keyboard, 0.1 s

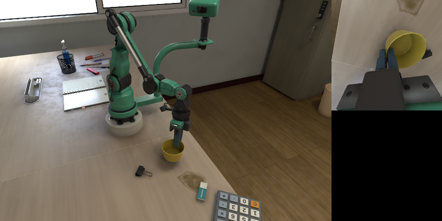R 39 490 524, -8 99 -14, -45 -16 -88, 4. Camera 552, 0 57 82, 100 0 0

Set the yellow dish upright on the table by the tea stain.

> d1 s1 q1 x4
